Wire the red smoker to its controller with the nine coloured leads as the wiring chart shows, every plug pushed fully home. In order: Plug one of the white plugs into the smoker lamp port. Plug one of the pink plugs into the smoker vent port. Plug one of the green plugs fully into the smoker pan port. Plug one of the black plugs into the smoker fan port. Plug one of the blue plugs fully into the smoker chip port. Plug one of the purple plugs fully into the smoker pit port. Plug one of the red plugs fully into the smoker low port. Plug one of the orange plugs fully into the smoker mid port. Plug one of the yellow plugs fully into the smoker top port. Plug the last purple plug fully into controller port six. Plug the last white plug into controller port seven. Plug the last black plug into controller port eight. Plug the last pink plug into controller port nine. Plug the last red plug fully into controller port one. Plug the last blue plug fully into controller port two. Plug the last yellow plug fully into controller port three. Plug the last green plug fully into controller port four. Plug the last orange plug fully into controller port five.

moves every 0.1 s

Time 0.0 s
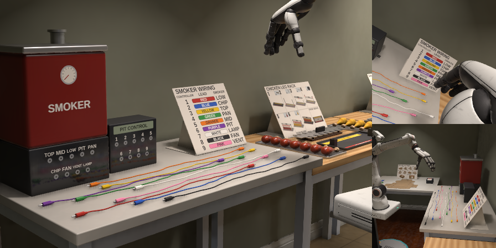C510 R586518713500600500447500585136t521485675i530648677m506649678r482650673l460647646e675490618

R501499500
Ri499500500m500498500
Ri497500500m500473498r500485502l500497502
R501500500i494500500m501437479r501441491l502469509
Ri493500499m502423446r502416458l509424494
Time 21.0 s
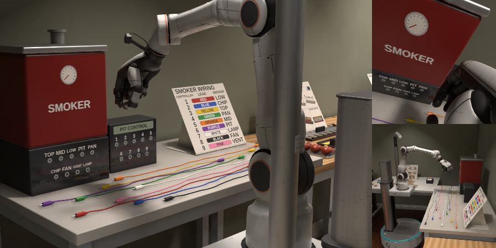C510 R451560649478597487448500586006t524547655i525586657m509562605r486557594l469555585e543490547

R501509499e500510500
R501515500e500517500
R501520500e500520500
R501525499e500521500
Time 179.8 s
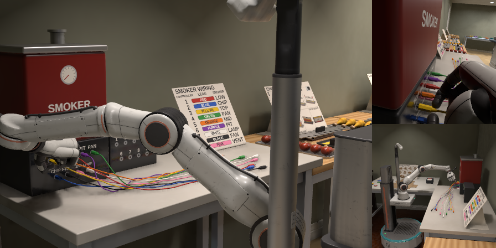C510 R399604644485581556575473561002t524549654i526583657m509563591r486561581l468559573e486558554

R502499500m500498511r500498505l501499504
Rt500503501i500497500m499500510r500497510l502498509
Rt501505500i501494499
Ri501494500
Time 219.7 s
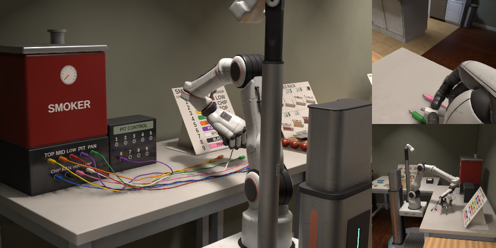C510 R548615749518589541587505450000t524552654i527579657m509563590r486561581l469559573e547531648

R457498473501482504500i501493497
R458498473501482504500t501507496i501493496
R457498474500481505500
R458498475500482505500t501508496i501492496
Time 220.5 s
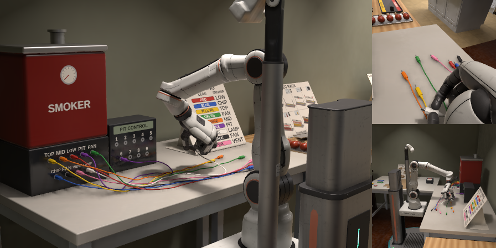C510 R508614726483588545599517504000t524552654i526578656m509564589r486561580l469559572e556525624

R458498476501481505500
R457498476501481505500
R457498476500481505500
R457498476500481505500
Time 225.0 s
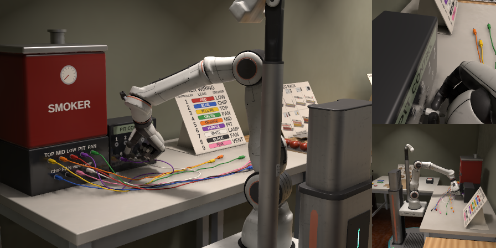C510 R452617714450584522574528562000t523552655i526578657m509564589r486561580l468559572e547526627

R499499503
R498498504
R497498505
R496498505
R496499505
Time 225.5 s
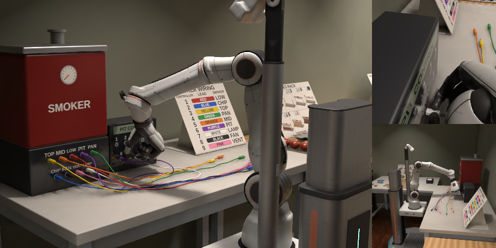C510 R452617714450584522574528562000t522553654i526578658m509564589r486561580l468559572e547526627

R496499505
R496499506
R497499505
hold
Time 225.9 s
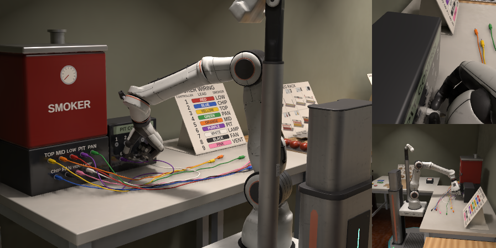C510 R451617715450584522574528561000t522553654i526578658m509564589r486561580l468559572e546527628

hold
R499499503t506521489i505479487m500500501l501500501
R501499501t504509495i502491493m500497505r500500504l502498503
Rt503496500i500506498m500496510r500495508l501499506
R501498501t503491500i499511499m500499514r500498507l501498507
R503495500t502490501i498512500
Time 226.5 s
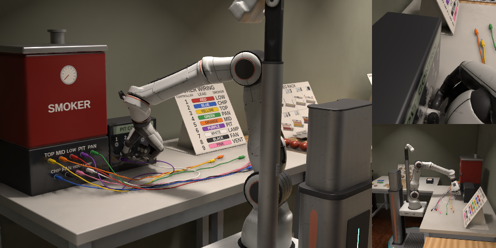C510 R451617715450584522574528562001t524549654i526583656m509560599r486557587l469557578e546526628

R507491497i499507501r500500503
R513484494t500498500m500501502r500500503l500500502
R518476490i500499500r500500503l500500502
R525472483500502499500t500501500r500500503l500500502
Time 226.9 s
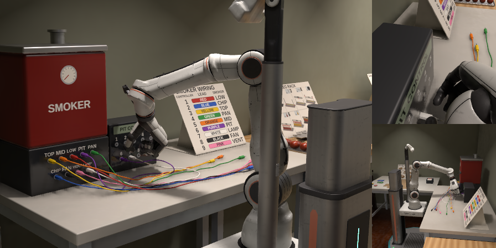C510 R456610712450584522574528562012t525543655i525590657m509562605r486558591l469556582e552526624

R532473478500505499500r500500503l500500502
R538483486499512498500r500499502l501500502
R544494497499520497500
R545502504499524496500l501499501
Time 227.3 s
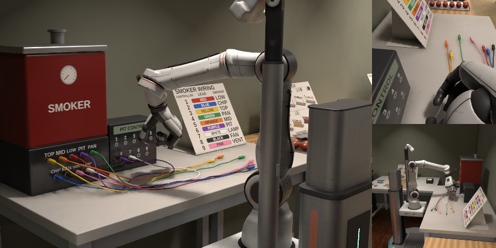C510 R472602707456585530584526548011t525543655i525590656m509562605r486557593l470556584e563525618

R544505507499525496500
R543505508499526496500
R544505508499526495500
R544505508499527495500
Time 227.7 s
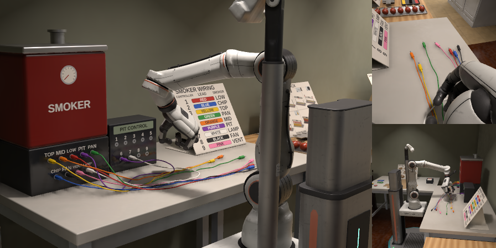C510 R492604710474587542597523513011t525543655i525590656m509562605r486557594l470555584e561525619

R543506509500526495500
R543506509500526495500
R543505509500526495500
R543505510499526496500
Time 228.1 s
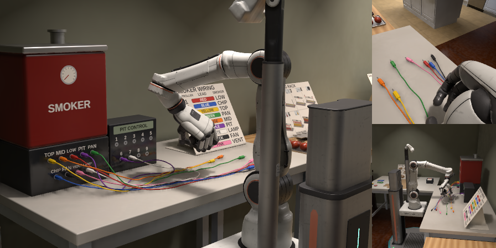C510 R512606714496588548595517476011t525543655i525590656m509562605r486557594l470555584e557525622

R544505510499527496500
R544505510500527495500
R544505511500526495500
R544506511500526495500
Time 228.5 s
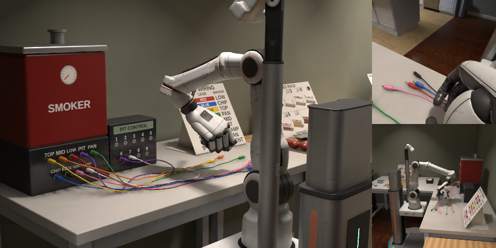C510 R532608718518588544580513441011t525543655i525590656m509562605r486557594l470555584e553526628

R545506511499526495500
R544506511499526496500
R544506511500525496500
R544509509500525495500
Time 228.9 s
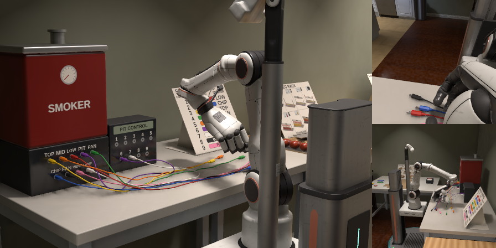C510 R552611722538587531552508415011t525543655i525590656m509562605r486557594l470555584e550528639

R541514505500522496500
R530521499500514497500
R519524493500507498500
R509519492
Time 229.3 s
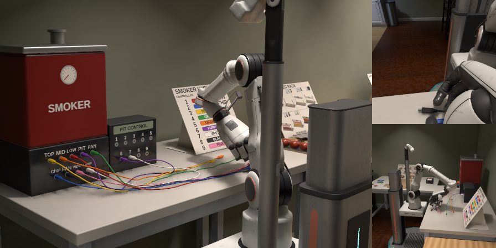C510 R566619722548585520531506405011t525543655i525590656m509562605r486557594l470555584e551530648

R503511494
R501505496
R500501498
hold
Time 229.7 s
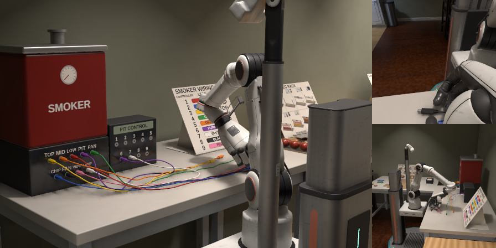C510 R567623720548585521531506405011t525543655i525590656m509562605r486557594l470555584e551530647

hold
R501500499
R502501499500502500500
R503502499501503500500
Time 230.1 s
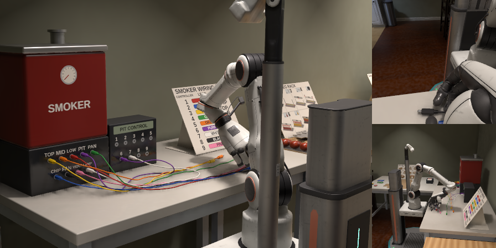C510 R568623720548585520529506404011t525543655i525590656m509562605r486557594l470555584e551530647

R504503498500504500500
R506505497500505500500
R507507497500505500500
R505508497
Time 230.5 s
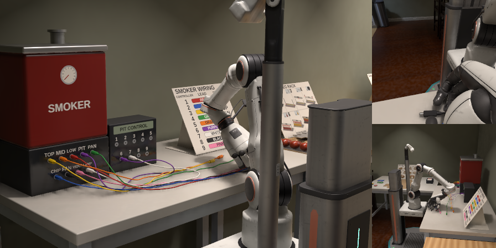C510 R570626719550585517522506403011t525543655i525590656m509562605r486557594l470555584e552530649

R503507498500501500500
R502505499
R501503499
R501501499
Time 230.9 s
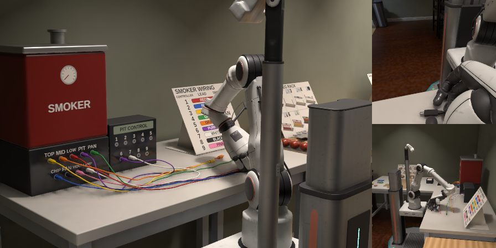C510 R571628718550585516522506403011t525543655i525589656m509562605r486557594l470555584e552531650

hold
hold
Rt500505500i501496501
hold
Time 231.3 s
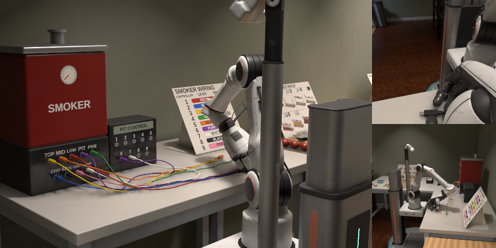C510 R571628718550585516522506403007t525546655i525587656m509562605r486557594l470555584e552531650

Ri500496501
Rt500503500i500495500
Ri500495500
Rt499503500i500495500
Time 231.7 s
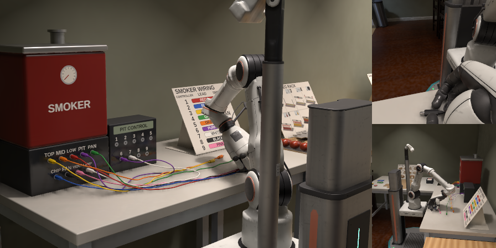C510 R571628718550585516522506403001t525549655i526582657m509562605r486557594l470555584e552531650

Rt499504499i500495500
Rt500500499i500499500
Rt501504498i501496498m500500499r500500499l500500499
Rt501507497i501493497m500499495r500500496l501500496
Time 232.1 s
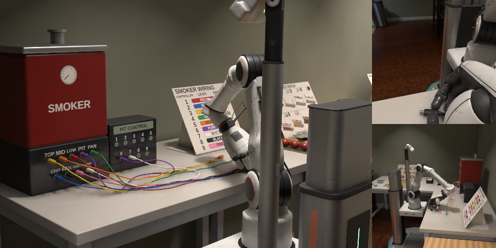C510 R571628718550585516522506403000t525551654i526580656m509562604r486557593l470555584e552531650

Rt501509497i502492496
R500500499t500506498i501495498m500500495r500500496l501501496
Rt500504499i500497499m500500495r500500496l501501496
Rt500504498i500497499r500500496
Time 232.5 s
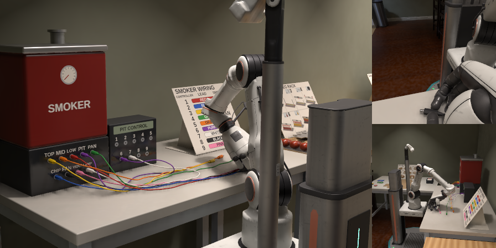C510 R571628718550585517522506403000t525551655i526578656m509562597r486557587l471556578e552531650

Rt500505498i501496499m500500496r500501496l500501497
R500501500t500506498i501495498m500500496r500501496l500501497
Rt500507497i501494497m500500496r499501496l500501497
Rt500508497i501493497m500501496r499501497l500501497
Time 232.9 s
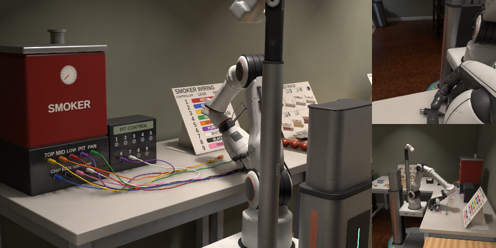C510 R571628718550585517522506403000t525551655i526578656m509562592r486557582l470558575e552531650

Rt500509496i501492496r499501498
Rm500502498r500502498l500501498
Rm500502498l500501499
R500498499r500502499
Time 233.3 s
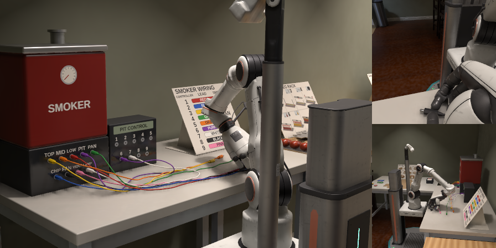C510 R571628718550585517522506403000t525551655i526578656m509564589r486559580l469559573e552531650

R500495499
R499488499t500508497i501493497r499502499
R496480499500498500500t500505497i501496498
R489476499501494501500t500504498m500499501
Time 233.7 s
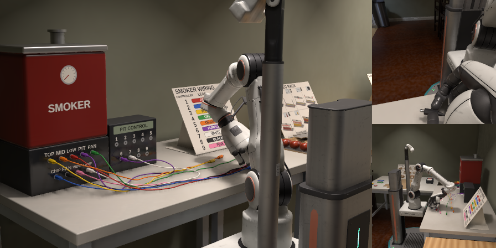C510 R569622718549585518525506403000t524551655i526578656m509564589r485561580l469559572e552530647

R478475497501489501500t501505498
R469479495501484501500t500504498
R463489494501479501500t501505498
R461496493501476502500t501506497i501495498
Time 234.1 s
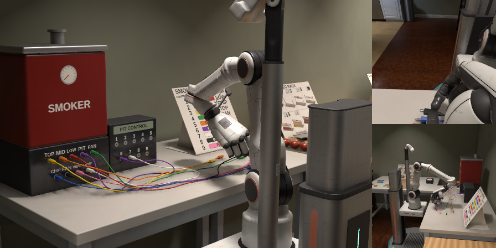C510 R555615717540586532550509414000t525551655i526578656m509563590r485561580l469559572e552527638

R461498493501476503500t501507497i501494497
R461498493501475504500t501508497i501493497m500501499
R461498493500475504500t501509496
R461498494500475504500i501492496
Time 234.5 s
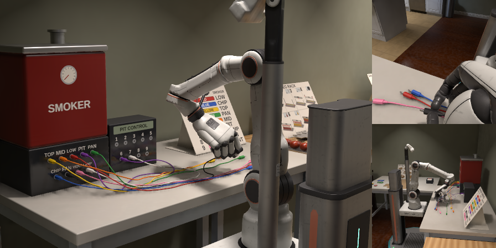C510 R536614715522587545578512438000t525552655i526578657m509564589r485561580l469559572e554526628

R462499495501475504500
R462499494501475504500
R461498494500475504500
R461498495500475504500
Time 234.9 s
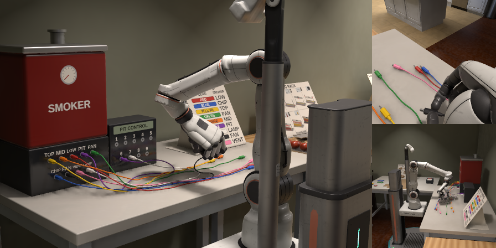C510 R518614713500587550595516472000t525552655i526578657m509564589r485561580l469559572e557525622

R462498496500475504500
R463498496500475505500
R462498497501474505500
R463498497501475504500
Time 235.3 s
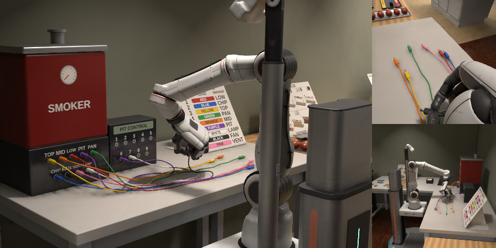C510 R500614712477586546597521509000t525552655i526578657m509564589r485561580l469559572e562525618

R461498497500474504500
R461498497500474504500
R462498497501475505500
R463499499501476505500
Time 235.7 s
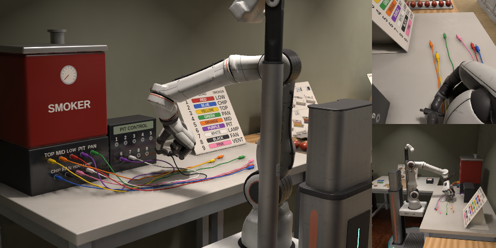C510 R481613710458584535586525544000t525552655i526578657m509564589r485561580l469559572e565525617

R465501501500477504500
R470504504500482503500
R478509509500490502500
R486511511500496502500
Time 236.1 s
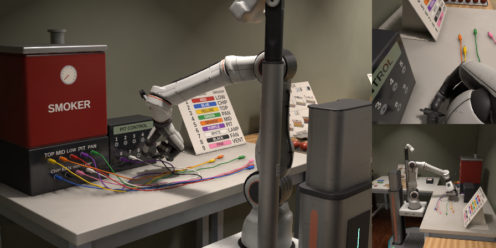C510 R468616712449583524574527562000t525552655i526578657m509564589r485561580l469559572e562525619

R492509509
R498504505
Rt500507496i501493496
R501500501t500505498i501495498
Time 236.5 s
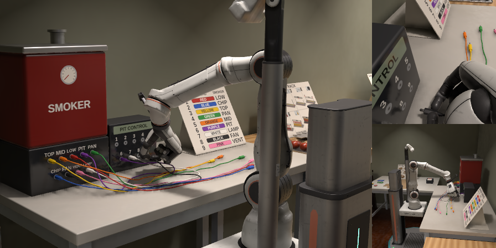C510 R467618713448582524573528562000t525552655i526578656m509564589r485561580l469559572e559525620

Rt500504498i501496498m500499501
Rr500500501l501500501
R500499501m500499502
R498499503l501499501
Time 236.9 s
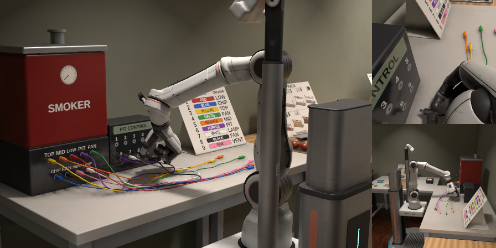C510 R466618714448582525573528562000t525551655i526578657m509563590r486561581l469559573e559525620

R495499506499501499500
R491498509498502498500
R490499509498502498500
R491499509
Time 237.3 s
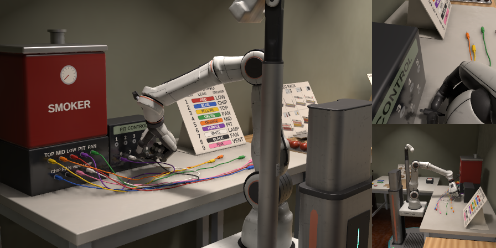C510 R463618717451584524575528559000t525551655i526578657m509563591r486561581l469558573e553525624

R494499507t500505498
R496499505500500500500t500504498m500501499r500500499l500501500
R498499503
R499499502m500500501r499500500
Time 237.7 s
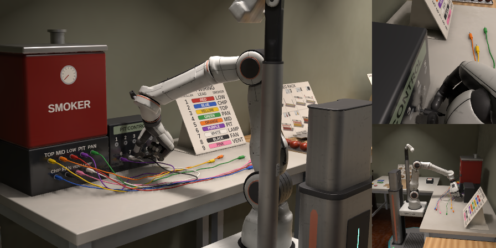C510 R461617719451584523576527559000t524551655i526578657m509564590r486560580l469559573e550526626

R499499501l501499501
hold
R500500501t501505498m500500499l501500500
Rt502506497i501495497r500501499
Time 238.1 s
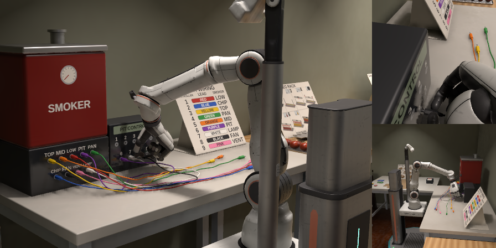C510 R460617720451584524576527559000t524551655i526578657m509563591r485560581l469559574e550526626

Rt502507497i501494497l500501499
Rt502508497i501493497m500501499r500501498
R500499501t502514494i502488493m500500501r500499500l501499500
R499499502t504521489i504481488
